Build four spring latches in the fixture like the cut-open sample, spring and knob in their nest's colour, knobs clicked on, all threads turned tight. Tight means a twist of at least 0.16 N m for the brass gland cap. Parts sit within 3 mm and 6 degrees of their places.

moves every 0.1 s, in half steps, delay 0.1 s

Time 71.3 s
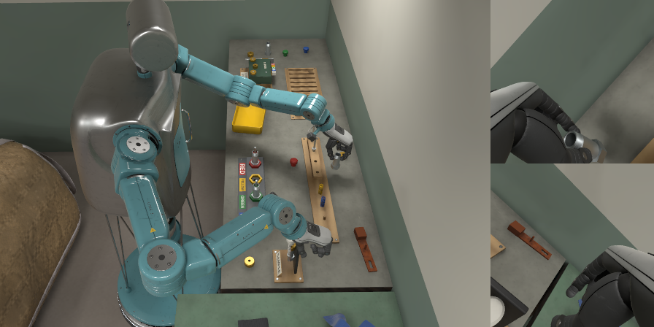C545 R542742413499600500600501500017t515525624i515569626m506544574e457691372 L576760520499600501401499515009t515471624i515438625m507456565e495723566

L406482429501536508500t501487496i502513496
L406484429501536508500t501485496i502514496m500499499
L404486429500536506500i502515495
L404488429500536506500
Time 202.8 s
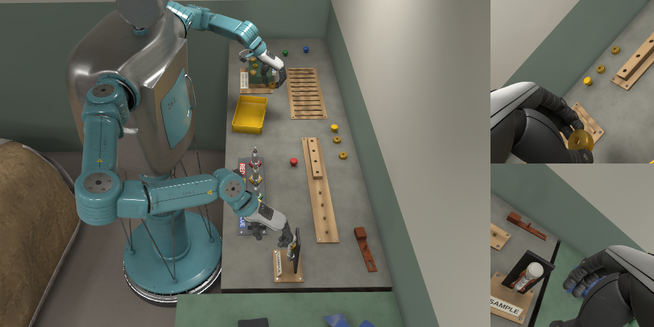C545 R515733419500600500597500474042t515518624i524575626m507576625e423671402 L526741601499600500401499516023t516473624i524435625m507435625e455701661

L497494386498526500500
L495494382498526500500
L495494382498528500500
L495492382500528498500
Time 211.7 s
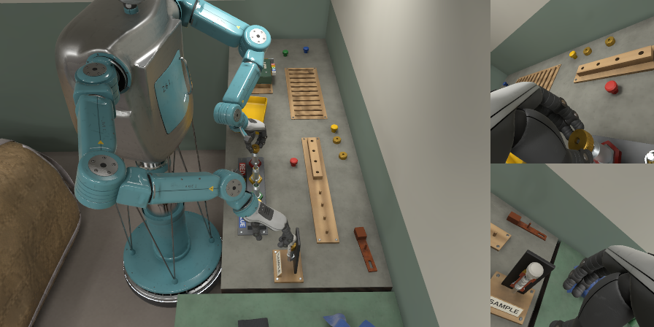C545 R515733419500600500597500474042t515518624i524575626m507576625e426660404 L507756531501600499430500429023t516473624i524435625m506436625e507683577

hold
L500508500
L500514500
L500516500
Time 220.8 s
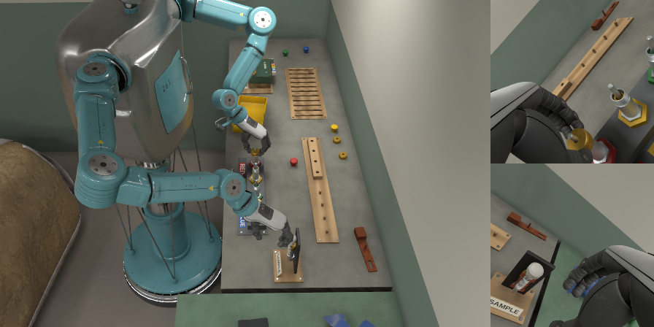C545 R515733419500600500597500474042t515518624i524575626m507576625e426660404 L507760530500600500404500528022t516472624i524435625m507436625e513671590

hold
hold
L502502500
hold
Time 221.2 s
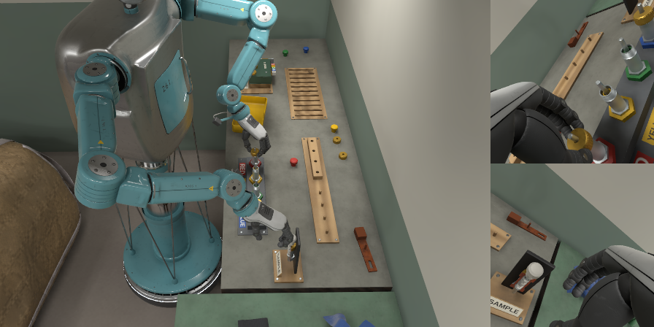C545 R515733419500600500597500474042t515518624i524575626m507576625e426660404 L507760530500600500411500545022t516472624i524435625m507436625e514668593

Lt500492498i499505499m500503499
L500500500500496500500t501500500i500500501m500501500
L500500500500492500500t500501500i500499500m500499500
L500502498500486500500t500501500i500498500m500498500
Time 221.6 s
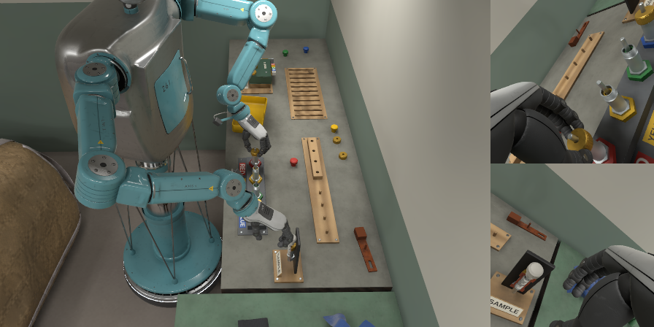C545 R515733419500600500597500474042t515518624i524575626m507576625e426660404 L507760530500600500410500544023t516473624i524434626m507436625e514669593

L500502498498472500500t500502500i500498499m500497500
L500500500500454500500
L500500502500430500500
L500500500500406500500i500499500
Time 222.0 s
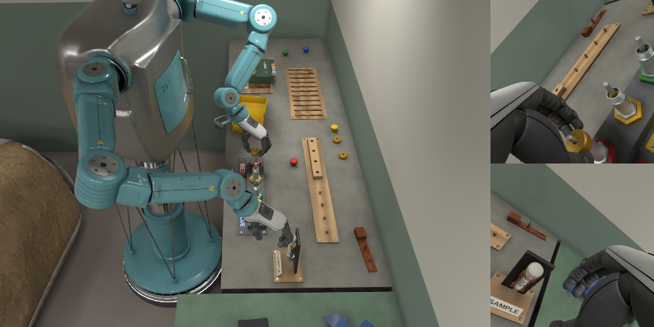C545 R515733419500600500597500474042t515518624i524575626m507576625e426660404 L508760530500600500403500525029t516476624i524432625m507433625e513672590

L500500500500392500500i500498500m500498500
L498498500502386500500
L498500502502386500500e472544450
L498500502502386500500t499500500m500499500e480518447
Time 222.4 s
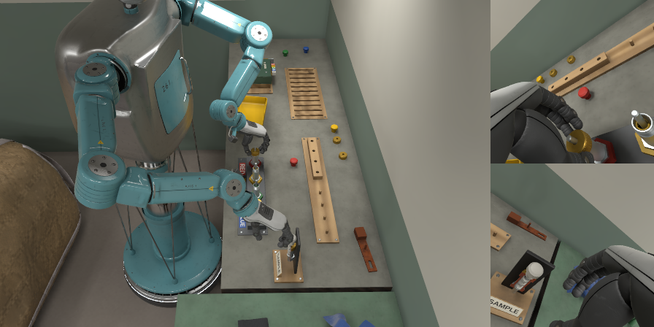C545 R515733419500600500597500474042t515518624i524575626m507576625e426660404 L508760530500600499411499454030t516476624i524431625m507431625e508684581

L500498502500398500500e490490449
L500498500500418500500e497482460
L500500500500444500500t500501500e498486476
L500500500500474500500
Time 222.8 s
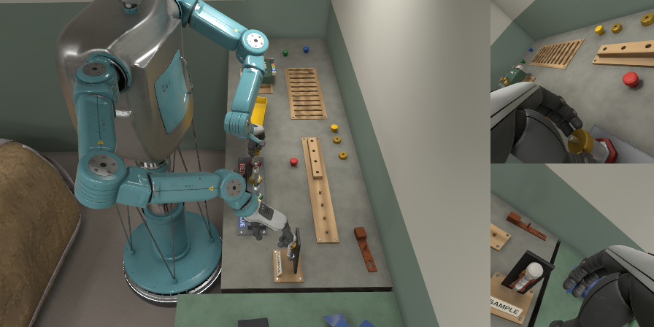C545 R515733419500600500597500474042t515518624i524575626m507576625e426660404 L507760531500600500464500407031t515476624i524430625m507430625e505684572

hold
hold
L500500498500504500500t500499500i500502500m500502500
L502500496t500496500i500504500m500505500
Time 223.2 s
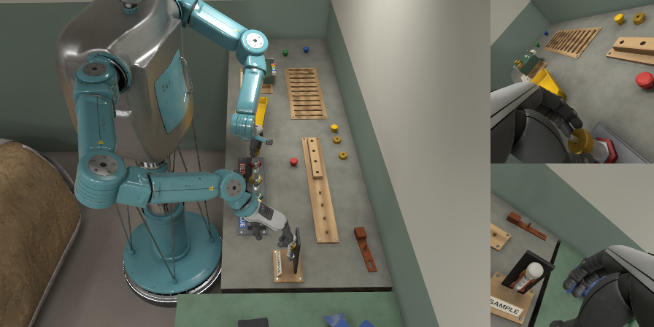C545 R515733419500600500597500474042t515518624i524575626m507576625e426660404 L507760531500600500475500403032t515477624i524430625m507430625e505684570

L500500498500506500500
L500500500500510500500i500504500m500505500
L500502500500530500500t500502500i500499500m500501500
L500502500500554500500t500496499i499502499m500502499
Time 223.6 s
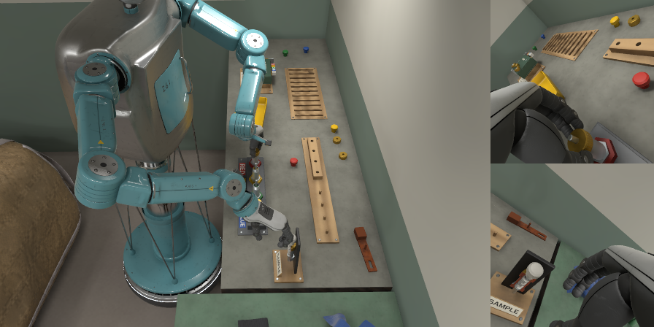C545 R515733419500600500597500474042t515518624i524575626m507576625e426660404 L507760530500600500471500404026t515474624i524433625m507434625e505683570

L500502498500584498500t501489498i499504499m500504498
L502502500500606498500t501485496i499507498m499507497
L502502500500616500500t501487497e523466540
L500502502500618502500t500487497i499508499m500507498e521482563
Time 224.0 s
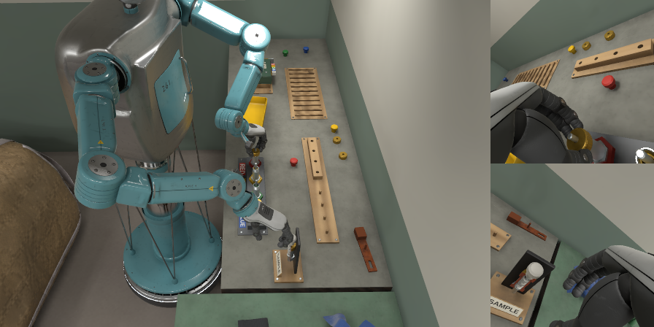C545 R515733419500600500597500474042t515518624i524575626m507576625e426660404 L507760530501600500425500434023t516472624i524434625m506435625e508678572

L500502500500616500500t500488497e519494587
L502500500500614500500i499507498e517480583
L502500500500596500500
L502502500500574500500
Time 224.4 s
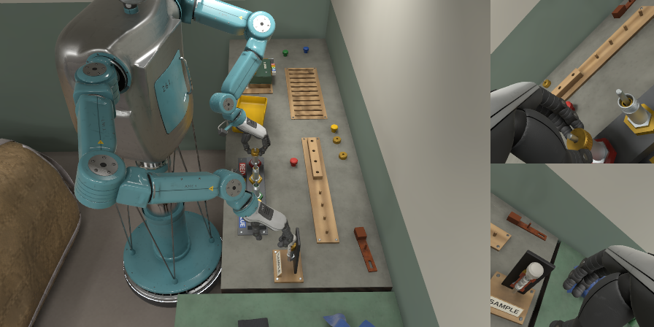C545 R515733419500600500597500474042t515518624i524575626m507576625e426660404 L507760530500600500401500511022t516472624i523435625m506436625e512674587

L500500500498542500500
hold
hold
L502500498
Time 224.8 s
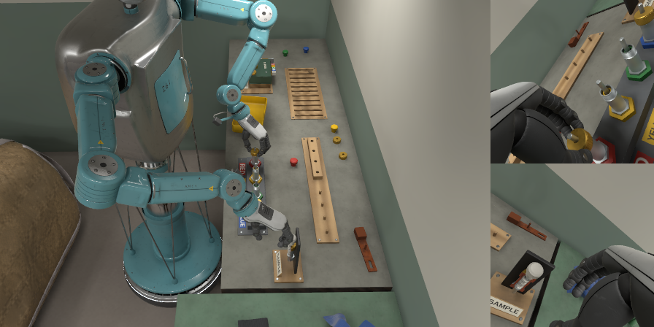C545 R515733419500600500597500474042t515518624i524575626m507576625e426660404 L507760530500600500411500545022t516472624i524435625m506436625e514668593

hold
Lt500493499i500503500m500503499
L502500500500498500500t500499500i500499500m500501500
L502500500500492500500t500501500m500499500
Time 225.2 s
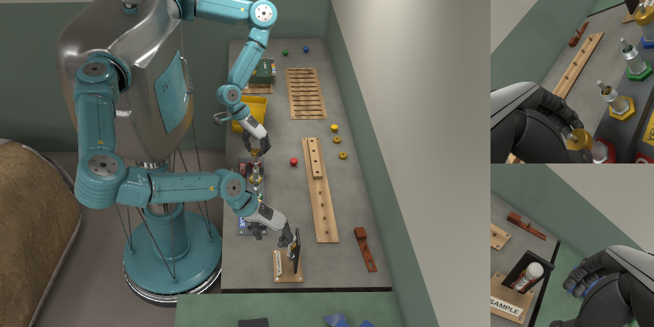C545 R515733419500600500597500474042t515518624i524575626m507576625e426660404 L507760530500600500410500545023t516473624i524435625m506435625e514668593

L500502500500486500500t500501500i500498500m500498500
L500502498500472500500t500502500i500498500m500497500
L500500500500454500500i500498500
L500500500500430500500
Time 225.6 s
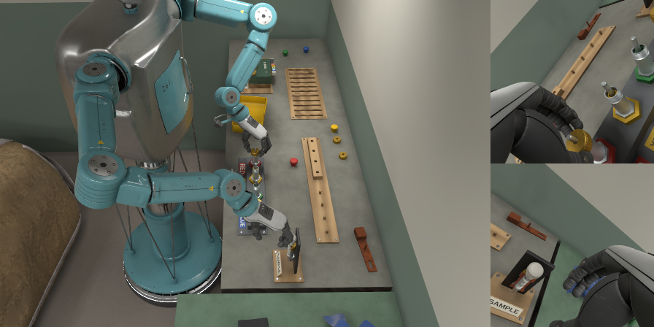C545 R515733419500600500597500474042t515518624i524575626m507576625e426660404 L508760530500600500405500531028t515476624i524432625m506433625e513670592

L498500500502406500500
L498500500502392500500
L498498500502386500500m500498500
L498500502500386500500i500499500e472542450
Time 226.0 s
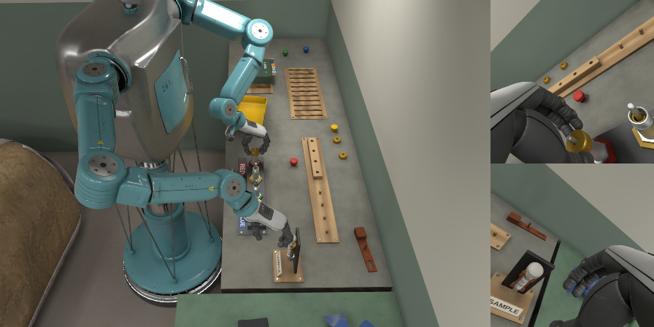C545 R515733419500600500597500474042t515518624i524575626m507576625e426660404 L507760530500600500407499464030t515476624i524432625m506432625e510681583

L498500502500386500500e480518447
L500500500502398500500i500499500m500499500e490492449
L500498500502416500500i500499500e495486460
L500498500500444498500
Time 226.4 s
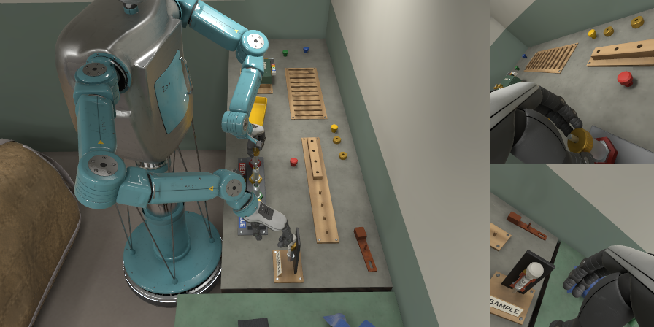C545 R515733419500600500597500474042t515518624i524575626m507576625e426660404 L507760531499600500458500409031t515476624i524431625m506430625e505685573

L500500500500474500500
L500500500500494500500
L500500500
Lt500501500
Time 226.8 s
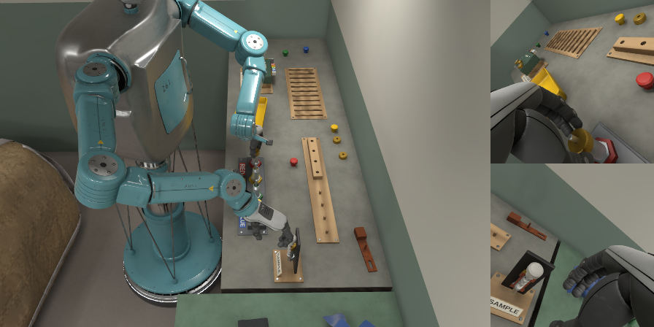C545 R515733419500600500597500474042t515518624i524575626m507576625e426660404 L507760530500600500475500403031t515476624i524430625m506430625e505685570

Lt500498500i500502500m500503500
L502500498500502500500t500495500i500504500m500505500
L502500496500504500500m500505500
L500500498500506500500t500496500i500504500m500505500
L500500500500510500500t500498499i500501500m500502499
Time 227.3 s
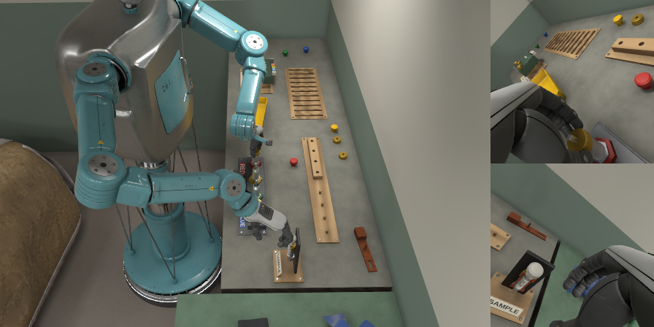C545 R515733419500600500597500474042t515518624i524575626m507576625e426660404 L507760530500600500474500403026t515473624i524433625m506433626e505685570

L500502500500530500500t501492498i499503499m500504498
L502502498500556500500t501486496i499505498m500506497
L502502500500584500500t501485496i499506498m500507497
L502502500500604500500t500486496i499507498
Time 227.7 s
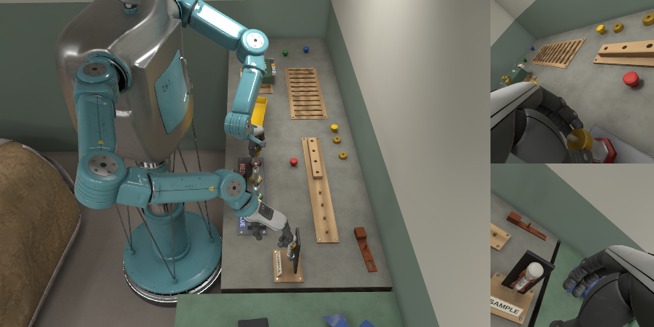C545 R515733419500600500597500474042t515518624i524575626m507576625e426660404 L507760530500600500454500411023t516472624i523433625m506434625e506683571

L500502500500616500500
L500502500500618500500e523472558
L500502500500618500500e520484579
L502502500500614500500
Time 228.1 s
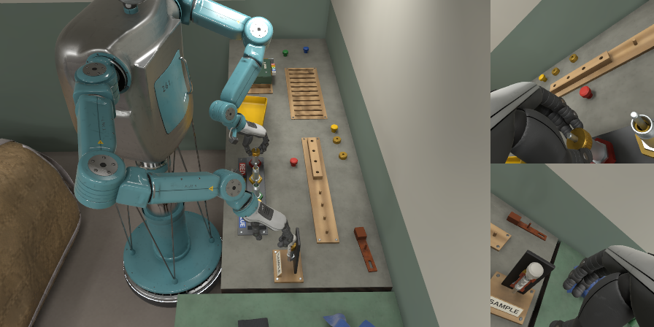C545 R515733419500600500597500474042t515518624i524575626m507576625e426660404 L508760530500600500404500471022t516471624i523434625m506435625e510675578

L502502500500596500500
L502502500500572500500e510470547
L502500500500540500500
L502500500498516500500
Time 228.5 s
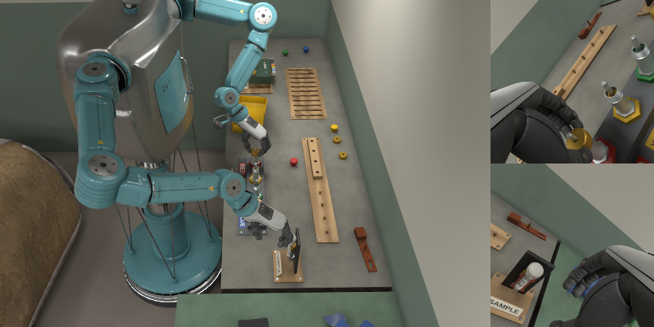C545 R515733419500600500597500474042t515518624i524575626m507576625e426660404 L507760530500600500409500542022t516471624i523434625m506435625e514668592

hold
hold
L502502498500496500500t499490497i500505499m500505498
L502502498500494500500t500497500i500502500m500502500
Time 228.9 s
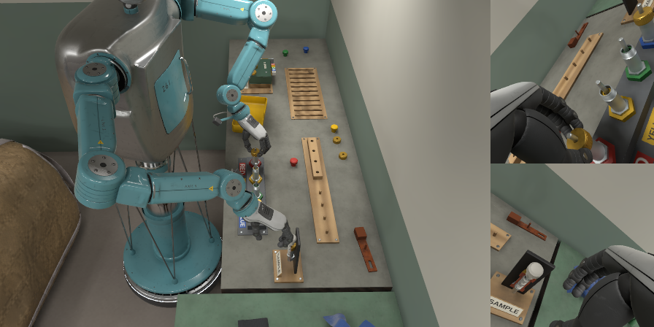C545 R515733419500600500597500474042t515518624i524575626m507576625e426660404 L507760530500600500411500546022t516472624i523434625m506435625e514668592

L502502500500488500500t500501500i500499500m500499500
L502500500500480500500i500498500m500498500
L500502500500462500500t500501500i500497500m500498500
L500500500500444500500m500498500
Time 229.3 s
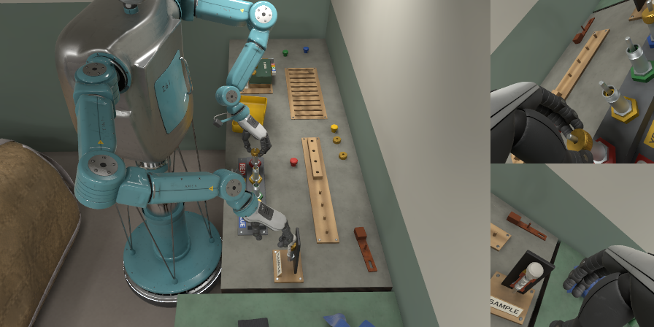C545 R515733419500600500597500474042t515518624i524575626m507576625e426660404 L508760530500600500407500538026t516474624i524433625m506434625e514669591

L500500500500418500500
L500500500500398500500i500501500
L498500500500388500500
L498500502502386500500t501500499
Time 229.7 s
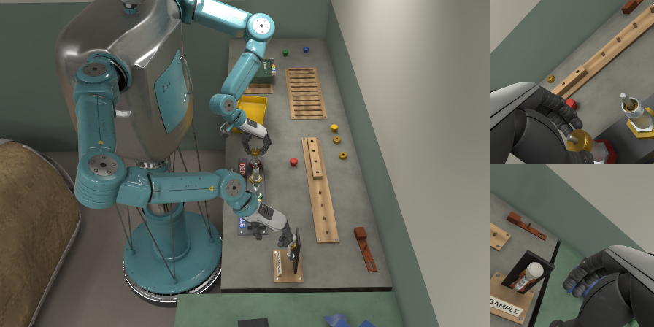C545 R515733419500600500597500474042t515518624i524575626m507576625e426660404 L508760530500600499401500484029t515475624i524431625m506432625e510678584

L498500502502386500500e472540452
L498500502502390500500t501499499e482510449
L500498500500406500500e492488454
L502498498500428500500t501499500e498486470
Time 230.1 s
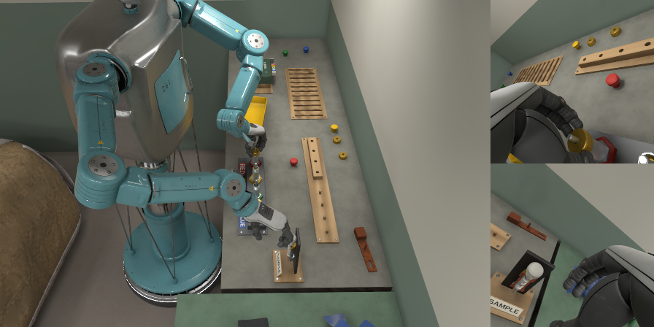C545 R515733419500600500597500474042t515518624i524575626m507576625e426660404 L507760531500600500444500417028t516475623i524432625m506432625e505686574

L500500500500460500500
L500500500500486500500
hold
hold
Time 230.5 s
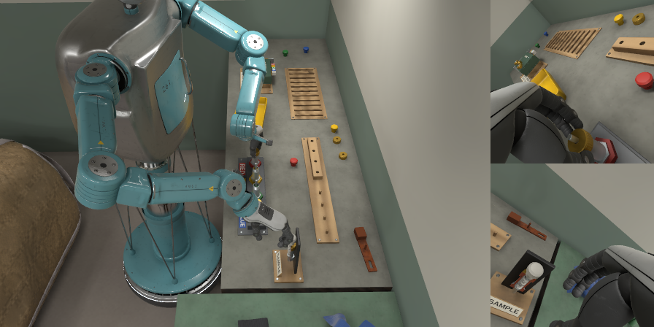C545 R515733419500600500597500474042t515518624i524575626m507576625e426660404 L507760531500600500475500403028t516475623i524432625m506432625e505685570

L500500500500502500500t499499501i500501501m500502501
L500500498500504500500t499498501i500503501m500504501
L502500498500506500500t499497501i500504500m500505500
L500500498500510500500t499499500i500502499m500501499
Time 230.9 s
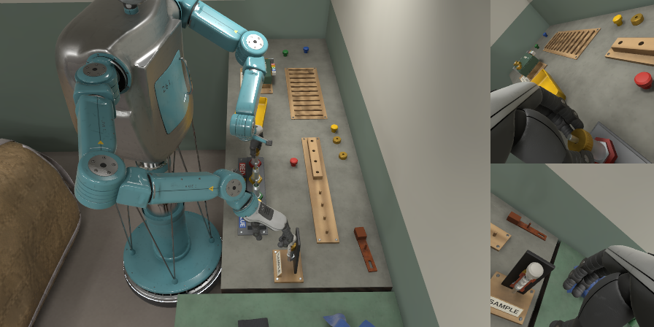C545 R515733419500600500597500474042t515518624i524575626m507576625e426660404 L507760530500600500473500404026t516474624i524433626m506434626e505685570

L500502498500530500500t500494499i499503499m500503499
L500502500500556500500t500488497i499506499m500505498
L502502500500584500500t501484495i499508498m500507497
L502502500500606500500i499508498
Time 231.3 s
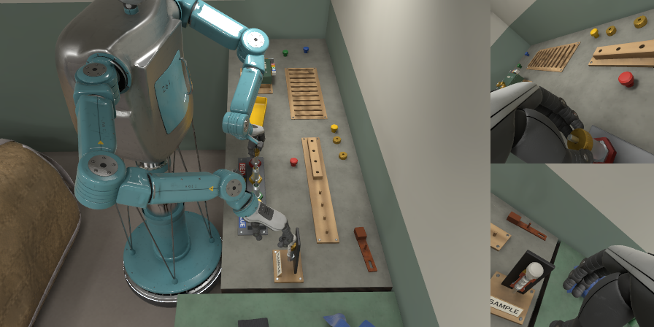C545 R515733419500600500597500474042t515518624i524575626m507576625e426660404 L507760530500600500447500415023t516473624i524434626m506435625e506683571

L500502500500616500500t500485496i499509498m500508498e523460536
L500502500500618500500e521478563
L500502500498616500500e517494587
L500502500498614500500e517482587
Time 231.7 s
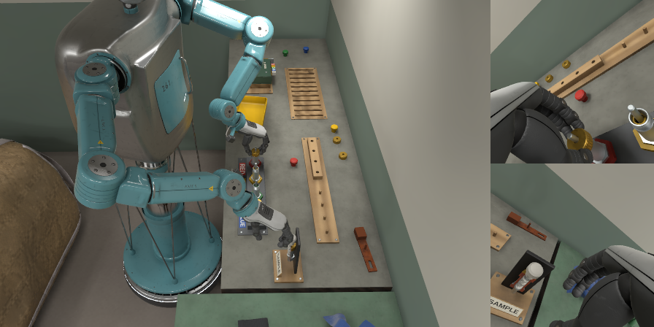C545 R515733419500600500597500474042t515518624i524575626m507576625e426660404 L508760530500600500402500481022t516472624i524435626m507436625e510676579

L500502500500596500500
L502502500500574500500
L502502500500542500500
hold
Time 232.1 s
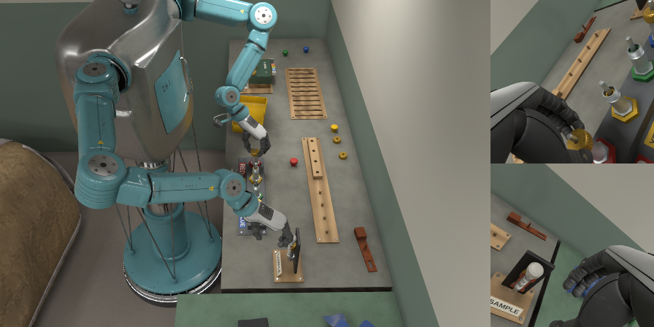C545 R515733419500600500597500474042t515518624i524575626m507576625e426660404 L507760530500600500410500543022t516473624i524436626m507436625e513670592

L500502498
hold
hold
L502502500500496502500t500492498i499504499m500503499
L502502500500494502500t501500500i500501500m500501500
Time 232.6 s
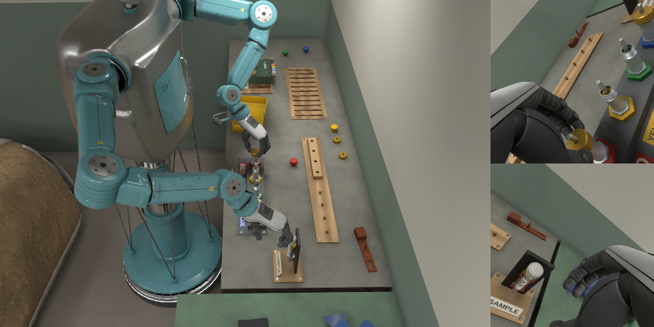C545 R515733419500600500597500474042t515518624i524575626m507576625e426660404 L507760530500600500411500545022t516473624i524436626m507436625e514669593

L502502500500488500500t500501500i500499500m500499500
L500502498500480500500t500501500i500498500m500498500
L500502498500462500500t500501500i500497500m500497500
L500500500500442500500t500502500i500497500m500497500
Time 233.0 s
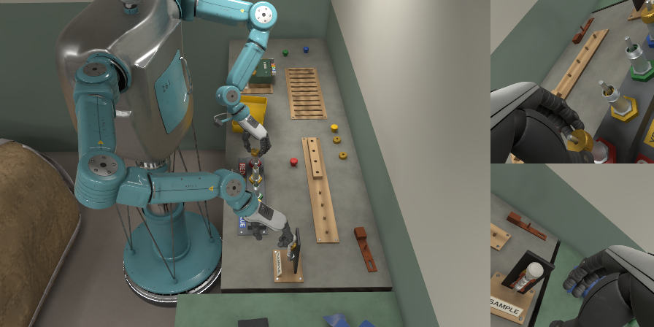C545 R515733419500600500597500474042t515518624i524575626m507576625e426660404 L508760530500600500408500539026t515475624i524434626m507435626e513670592

L500500500500416500500t500503500i500497500m500497500
L500500502500396500500i500497500m500497500
L498500502500388500500t500500499
L500498502502386500500t500499500
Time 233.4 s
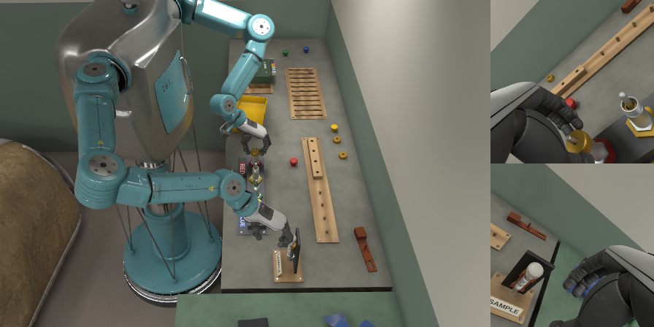C545 R515733419500600500597500474042t515518624i524575626m507576625e426660404 L508760530499600499404499474033t515478624i524430626m507430626e509683583

L498498502502386500500e476530446
L498500500502390500500e487496441
L500498498500406498500e492486450
L500498498500428498500e494492470
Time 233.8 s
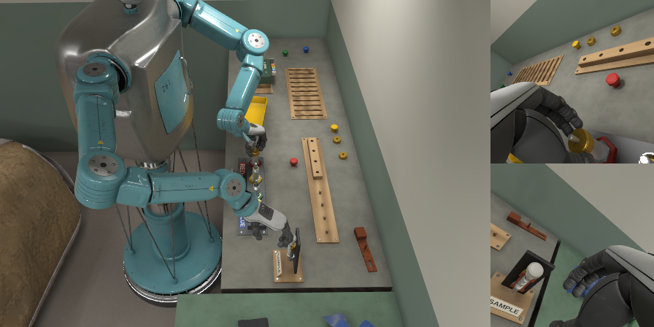C545 R515733419500600500597500474042t515518624i524575626m507576625e426660404 L507760531499600500444500417033t515477624i524429626m507430626e505686574

L500500502500460500500
hold
hold
hold
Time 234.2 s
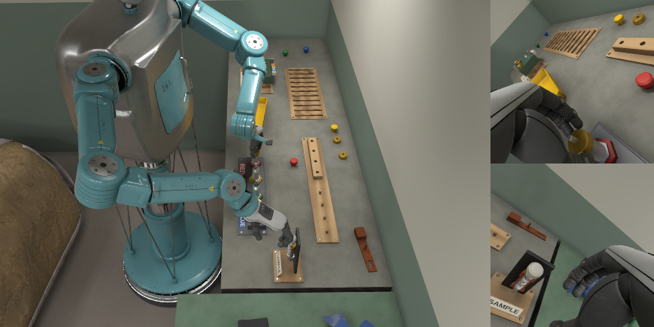C545 R515733419500600500597500474042t515518624i524575626m507576625e426660404 L507760531500600500475500403032t515477624i524429626m507430626e505685571

L500500498500502500500t500497500i500505500m500504500
L500500496500504500500t500495500i500507500m500506500
L500500496500506500500i500507500
L500500498500510500500t500495500
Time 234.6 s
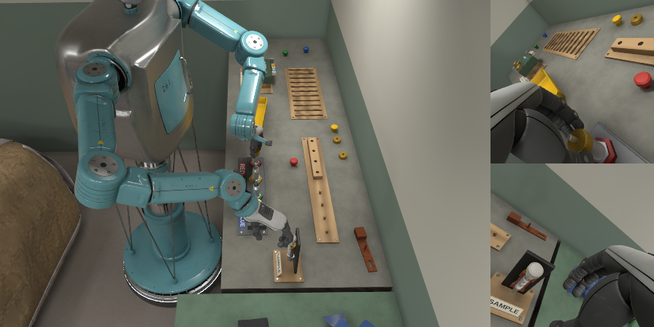C545 R515733419500600500597500474042t515518624i524575626m507576625e426660404 L507760530500600500473500404026t516474624i524434626m507433626e505685570

L500500498500530500500t500495499i499504499m500503499
L502502498500554500500t500489497i499507497m499506497
L502502500500584500500t501484495i498509496m499508496
L500502500500606500500i498509497
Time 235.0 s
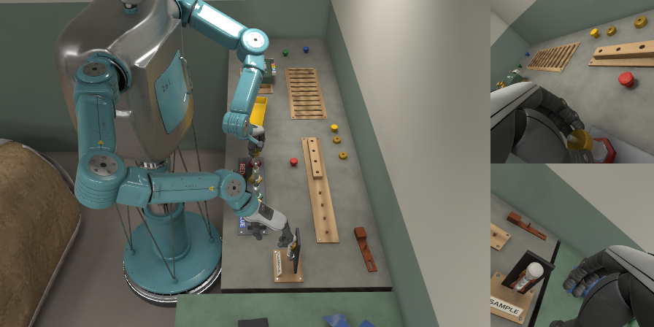C545 R515733419500600500597500474042t515518624i524575626m507576625e426660404 L508760530500600500448500415023t516473624i524435626m506435625e506683571

L500502500500616500500t501484496i498509498m500507498
L500502502500616500500e523474560
L500502502500616502500t500485496e517496589
L502502500500614500500e515488587
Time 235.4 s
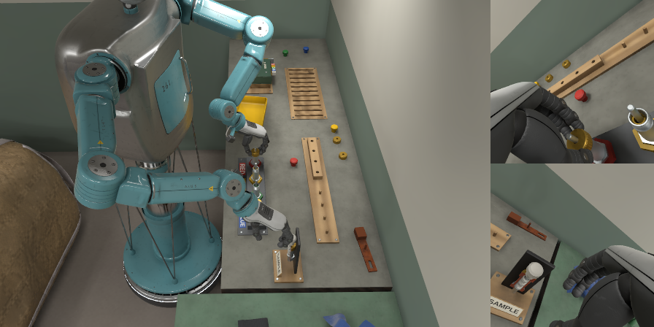C545 R515733419500600500597500474042t515518624i524575626m507576625e426660404 L507760530500600500400500491022t516473624i524435626m506436625e511675583

L502502500498598500500
L502502500500574500500
L502502500500540500500
L502502500500514500500
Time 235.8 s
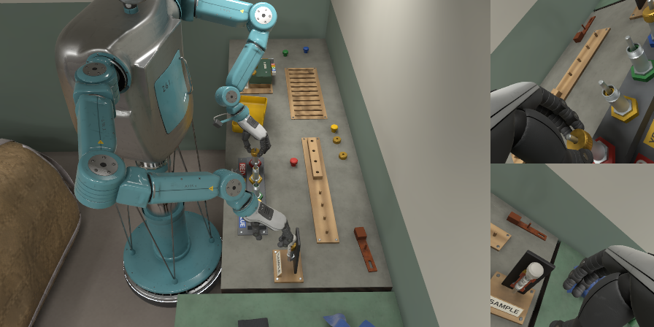C545 R515733419500600500597500474042t515518624i524575626m507576625e426660404 L507761530500600500410500544022t516473624i524436626m506436625e514669593

hold
hold
Lt499492498i500505499m500503499
L502502498500494500500t500499500i500501500m500501500
L502502498500488500500t500501500i500499500m500499500
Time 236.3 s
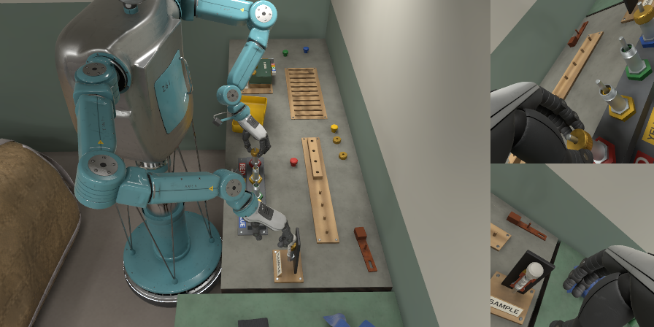C545 R515733419500600500597500474042t515518624i524575626m507576625e426660404 L507760530500600500411500545023t516473624i524435626m506436625e514669593

L500502498500478500500t500501500i499498500m500498500
L500500500498462500500t500501500i500497500m500497500
L500500500500442500500t500502500i500497500m500497500
L500500500500416500500t501503500i500497500m500497500
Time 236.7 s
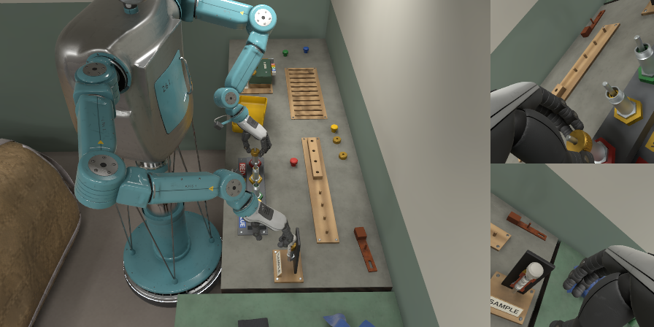C545 R515733419500600500597500474042t515518624i524575626m507576625e426660404 L508761530500600500403500526028t516476625i524433626m506433625e513672591

L500500500500396500500i500497500m500497500
L500500502500388500500t500500499
L498498502502386500500t499499500
L498500502502386500500e474532448
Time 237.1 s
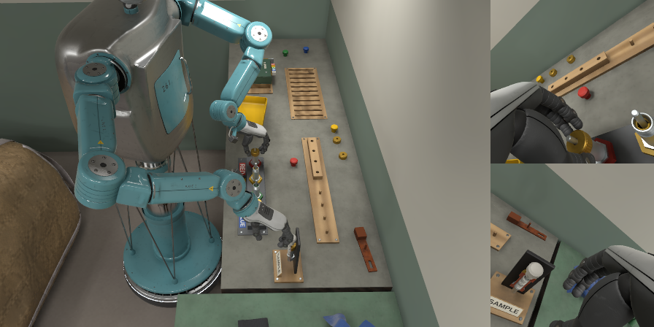C545 R515733419500600500597500474042t515518624i524575626m507576625e426660404 L508760530500600499411499454033t516478624i524430626m506430625e509683583

L498500500502390500500e484504445
L500498500500408498500e494484452
L500498500500430498500e499482468
L500500500500460500500m501500500
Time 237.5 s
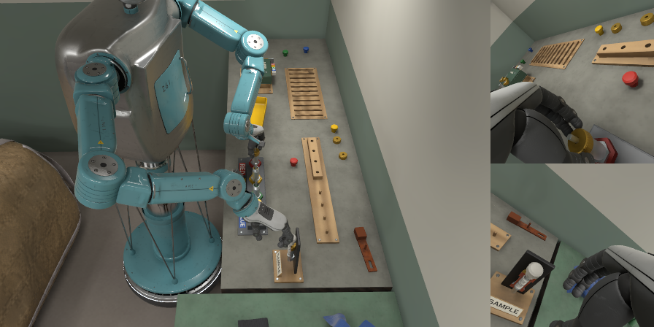C545 R515733419500600500597500474042t515518624i524575626m507576625e426660404 L507760531500600500463500407032t515477624i524430626m506430625e505686572

hold
L500500500500498500500
hold
hold
L502500498500502500500t500495500i500507500m500505500
